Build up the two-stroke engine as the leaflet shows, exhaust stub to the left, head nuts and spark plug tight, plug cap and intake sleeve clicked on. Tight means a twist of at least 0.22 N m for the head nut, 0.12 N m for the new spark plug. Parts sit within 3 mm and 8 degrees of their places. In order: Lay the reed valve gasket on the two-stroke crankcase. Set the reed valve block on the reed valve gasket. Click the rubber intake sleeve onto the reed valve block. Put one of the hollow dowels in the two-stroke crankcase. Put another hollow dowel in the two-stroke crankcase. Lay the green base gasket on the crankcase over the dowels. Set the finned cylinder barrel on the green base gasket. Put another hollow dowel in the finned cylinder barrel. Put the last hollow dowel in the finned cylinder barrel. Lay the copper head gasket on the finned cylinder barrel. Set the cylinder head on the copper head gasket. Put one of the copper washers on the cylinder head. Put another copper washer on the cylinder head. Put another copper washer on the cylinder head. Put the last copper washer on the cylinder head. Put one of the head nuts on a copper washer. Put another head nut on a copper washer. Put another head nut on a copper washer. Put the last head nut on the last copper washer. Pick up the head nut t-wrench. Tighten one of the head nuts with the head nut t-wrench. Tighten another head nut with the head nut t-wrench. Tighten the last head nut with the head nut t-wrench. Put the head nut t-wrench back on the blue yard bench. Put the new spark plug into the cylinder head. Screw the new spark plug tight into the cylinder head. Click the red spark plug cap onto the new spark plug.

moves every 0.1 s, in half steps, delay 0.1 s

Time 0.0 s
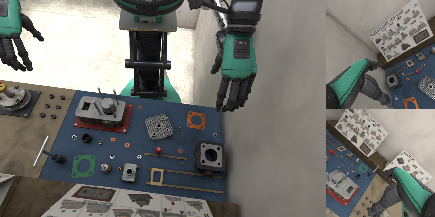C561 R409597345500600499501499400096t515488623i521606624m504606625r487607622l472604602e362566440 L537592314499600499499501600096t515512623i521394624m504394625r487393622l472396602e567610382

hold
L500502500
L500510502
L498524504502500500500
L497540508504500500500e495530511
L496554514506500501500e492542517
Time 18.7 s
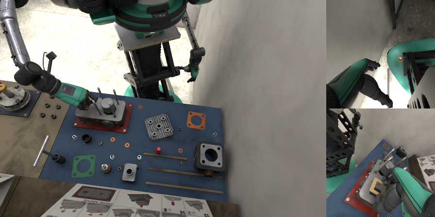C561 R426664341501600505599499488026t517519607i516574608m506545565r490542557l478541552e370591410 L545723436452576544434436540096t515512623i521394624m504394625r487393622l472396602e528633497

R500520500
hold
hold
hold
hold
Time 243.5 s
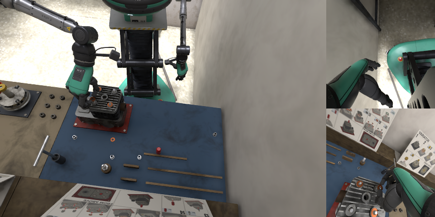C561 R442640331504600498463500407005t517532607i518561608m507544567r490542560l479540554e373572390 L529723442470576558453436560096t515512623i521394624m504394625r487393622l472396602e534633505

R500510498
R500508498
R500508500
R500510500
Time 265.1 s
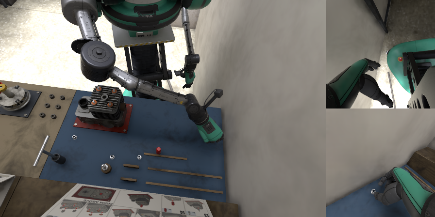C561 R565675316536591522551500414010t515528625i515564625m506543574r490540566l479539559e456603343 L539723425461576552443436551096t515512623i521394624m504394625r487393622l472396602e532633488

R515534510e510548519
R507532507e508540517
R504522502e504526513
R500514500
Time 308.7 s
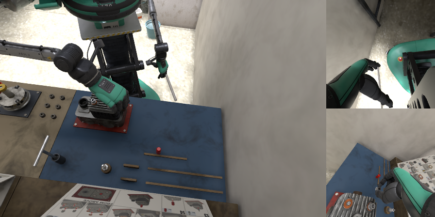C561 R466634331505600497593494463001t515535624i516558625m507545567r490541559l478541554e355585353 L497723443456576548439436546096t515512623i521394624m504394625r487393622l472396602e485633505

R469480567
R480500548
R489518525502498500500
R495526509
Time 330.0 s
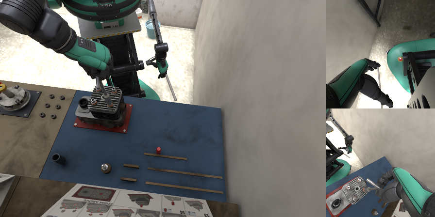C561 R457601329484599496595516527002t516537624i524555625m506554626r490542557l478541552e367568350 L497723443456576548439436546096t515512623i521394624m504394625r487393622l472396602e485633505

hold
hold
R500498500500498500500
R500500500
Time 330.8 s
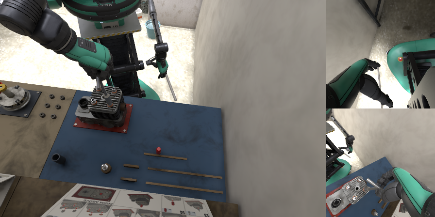C561 R457601329484599496594516529002t516537624i524555625m506554626r490542557l478541552e367568350 L497723443456576548439436546096t515512623i521394624m504394625r487393622l472396602e485633505

R500502502
R500502502
R500502500
R500502500
R500498500
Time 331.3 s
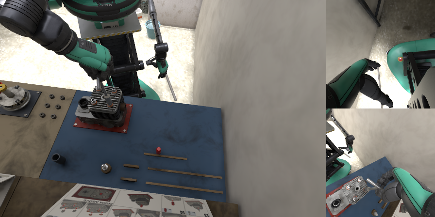C561 R457602329484599496594516529002t516537624i524555625m506554626r490542557l478541552e367568350 L497723443456576548439436546096t515512623i521394624m504394625r487393622l472396602e485633505

hold
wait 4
R500494500
R500492500
hold
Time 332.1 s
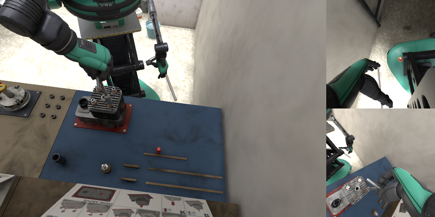C561 R457601329484599496594516529002t516537624i524555626m506554626r490542557l478541552e367568350 L497723443456576548439436546096t515512623i521394624m504394625r487393622l472396602e485633505

hold
hold
hold
hold
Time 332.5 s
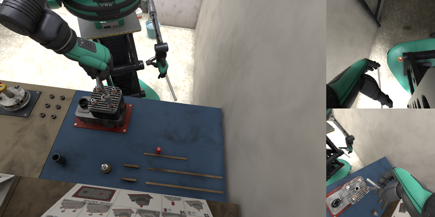C561 R457601329484599496594516529002t516537624i524555626m506554626r490542557l478541552e367568350 L497723443456576548439436546096t515512623i521394624m504394625r487393622l472396602e485633505

hold
hold
hold
hold
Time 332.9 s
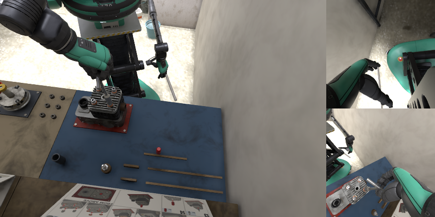C561 R457601329484599496594516529002t516537624i524555626m506554626r490542557l478541552e367568350 L497723443456576548439436546096t515512623i521394624m504394625r487393622l472396602e485633505

hold
hold
hold
Rt500506498i499496499
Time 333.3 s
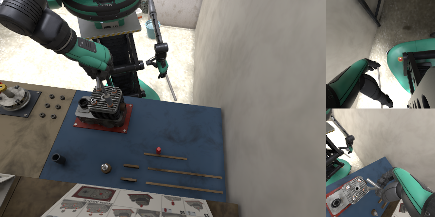C561 R457601329484599496594516529002t516537624i524555626m506554626r490542557l478541552e367568350 L497723443456576548439436546096t515512623i521394624m504394625r487393622l472396602e485633505

R498498502
hold
R498498500
R498498500500502500500
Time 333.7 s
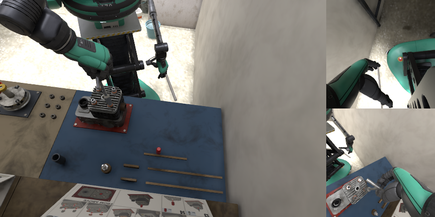C561 R457601329484599496594516529002t516537624i524555626m506554626r490542557l478541552e366568350 L497723443456576548439436546096t515512623i521394624m504394625r487393622l472396602e485633505

hold
R500500500
R500502500
R500504500
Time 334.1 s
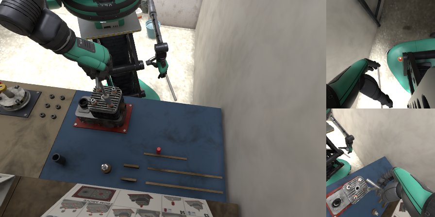C561 R457601329484599496595516528002t516537624i524555626m506554626r490542557l478541552e366568350 L497723443456576548439436546096t515512623i521394624m504394625r487393622l472396602e485633505

hold
R500502502
hold
R500498500
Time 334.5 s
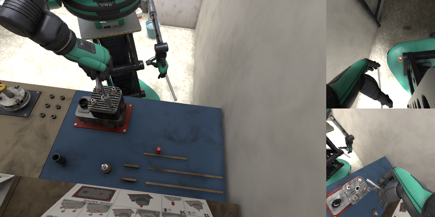C561 R457602329485599496595516528002t516537624i524554626m506553626r490542557l478541552e366568350 L497723443456576548439436546096t515512623i521394624m504394625r487393622l472396602e485633505

hold
hold
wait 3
R500494500
R500492500
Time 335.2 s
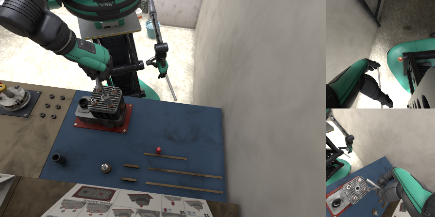C561 R457602329484599496595516528002t516537624i524554626m506553626r490542557l478541552e366568350 L497723443456576548439436546096t515512623i521394624m504394625r487393622l472396602e485633505

R500492502
hold
hold
R500498500
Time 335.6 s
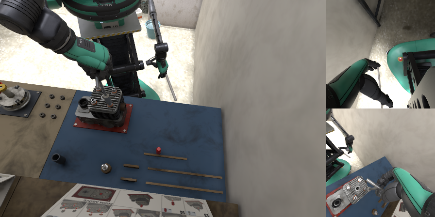C561 R456601329484599496595516528002t516537624i524554626m506553626r490542557l478541552e366568350 L497723443456576548439436546096t515512623i521394624m504394625r487393622l472396602e485633505

hold
hold
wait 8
R500498502500502500500
hold
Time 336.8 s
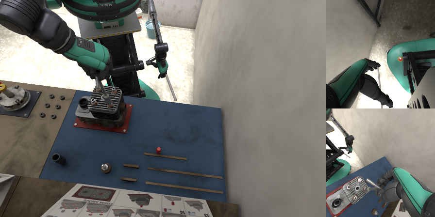C561 R456601329484599496595516528002t516537624i524554626m506553626r490542557l478541552e366568350 L497723443456576548439436546096t515512623i521394624m504394625r487393622l472396602e485633505

R500498502500502500500
R500500502i499495498
R500502502
R500504500
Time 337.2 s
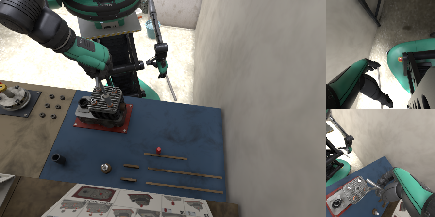C561 R456601329484599496595516526002t516537624i524554626m506553626r490542557l478541552e366568350 L497723443456576548439436546096t515512623i521394624m504394625r487393622l472396602e485633505

hold
R500502500
hold
R500502500
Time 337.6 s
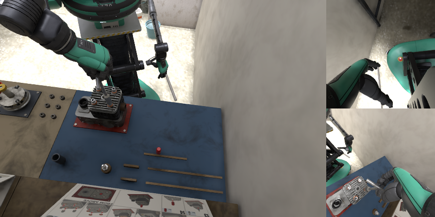C561 R457602329484599496595516526002t515537624i524554625m506553626r490542557l478541552e366569350 L497723443456576548439436546096t515512623i521394624m504394625r487393622l472396602e485633505

R500502500
R500504500
R500504502
R500506502
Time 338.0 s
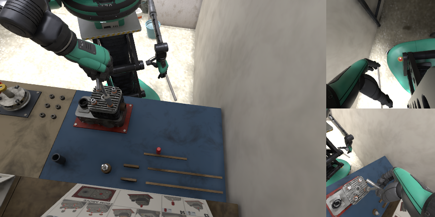C561 R457603329484599496595516526002t515537624i524554625m506553626r490542557l478541552e366569350 L497723443456576548439436546096t515512623i521394624m504394625r487393622l472396602e485633505

R500506500
R500506500
R500506500
hold
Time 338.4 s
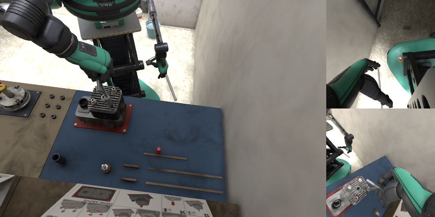C561 R456605329484599496595516526002t515537624i524554625m506553626r490542557l478541552e365570350 L497723443456576548439436546096t515512623i521394624m504394625r487393622l472396602e485633505

hold
R500498500
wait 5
R500500502t500503499i499498499m500499499
Rt500499500i500499500m500499500
Ri500501500m500501500
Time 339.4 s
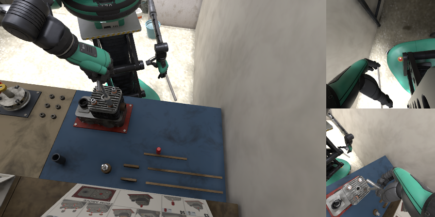C561 R456605329484599496595516526002t515536624i524554625m506553625r490542557l478541552e365570350 L497723443456576548439436546096t515512623i521394624m504394625r487393622l472396602e485633505

Rt500499500i500502500m500502500
Rt500498500i500503500m500503500
Rt500497500i500503500m500503500
Rt500492500i500509500m500510500r500500502l500500502
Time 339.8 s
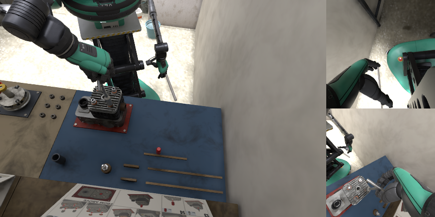C561 R456605329484599496595516526008t515534624i524557625m506556626r490542557l478541552e365570350 L497723443456576548439436546096t515512623i521394624m504394625r487393622l472396602e485633505

Rt500494500r500500504
Rt500497500r500500504l501498505
Rr500498506l501499504
Rr500498504l501499504
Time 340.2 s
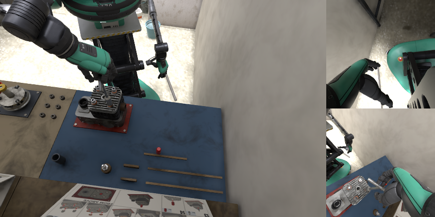C561 R456605329484599496595516526022t515528624i524565625m506565626r490542562l479539557e365570350 L497723443456576548439436546096t515512623i521394624m504394625r487393622l472396602e485633505

Rr500499503l500500502
R500492500r500500502
R500476500l500500501
R504466500500500498500t500505500i500495500m500494500
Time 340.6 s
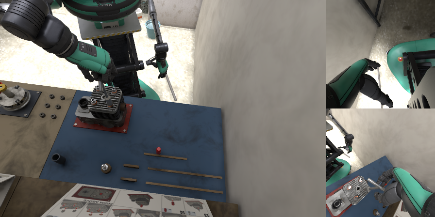C561 R456603329484599496595516526022t515528624i524565625m506565626r490541566l478539559e366569350 L497723443456576548439436546096t515512623i521394624m504394625r487393622l472396602e485633505

R510466503500500496500
R519476506501500492500t500505500i500495500m500494500
R531490510504500484500t500505500i500494500m500494500
R537504511504500482500t500504500i500495500m500494500
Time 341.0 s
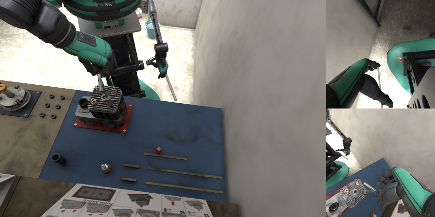C561 R461598330491600497596510527009t515534624i524559626m506558626r490541566l478539560e367569349 L497723443456576548439436546096t515512623i521394624m504394625r487393622l472396602e485633505

R535512508504500482500t500505500i499494500m500494500
R525520507503500488500t500505500i499494500m500495500
R512532503501500494500t500505500e496510500
R505530493i500498499m500499499
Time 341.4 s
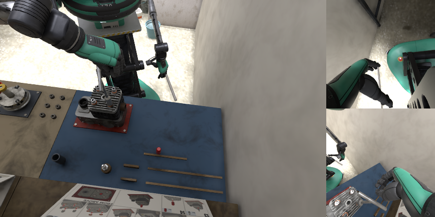C561 R467602332499600499596501527000t515540625i523552626m506551626r490541566l478539560e367572349 L497723443456576548439436546096t515512623i521394624m504394625r487393622l472396602e485633505

R501514476500500498500t500505498i500496498m500497498r500500499l501500499
R493504461t500509496i499495498m500495497r500500497l501500497
R476500447t500508497m500496498
R454500448t500503499i499498499m500498499r500500497l501500497
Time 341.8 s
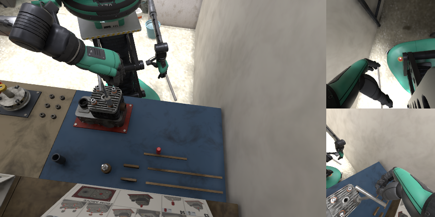C561 R465604324500600500596500527000t515542624i524550625m507550625r490541564l479539557e368574348 L497723443456576548439436546096t515512623i521394624m504394625r487393622l472396602e485633505

R432498467r500500497l500500498
R424500498l500501498e438504527
R427500533r500501498
R450500560
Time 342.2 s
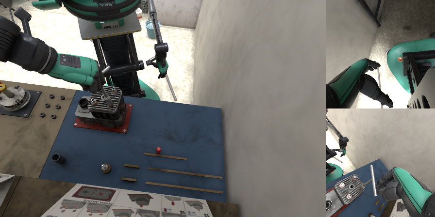C561 R450604323500600499596500527000t515542624i524551625m507550625r490541561l479540555e357575353 L497723443456576548439436546096t515512623i521394624m504394625r487393622l472396602e485633505

R484498577
R521500575
R553500559
R573500529e548484474
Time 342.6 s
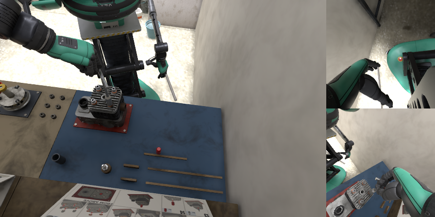C561 R452604337500600499596500527000t515541624i524551625m506550625r490541560l479540555e353575355 L497723443456576548438436546096t515512623i521394624m504394625r487393622l472396602e485633505

R579500494e565482468
R566500460
R542500435
R507502424
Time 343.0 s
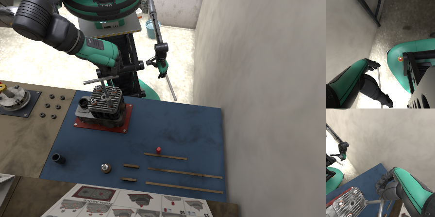C561 R466604331500600500596500527000t515541624i524551625m507550625r490541560l479540555e367573349 L497723443456576548439436546096t515512623i521394624m504394625r487393622l472396602e485633505

R471500426
R440498448
R422500480e447502522
R423500517
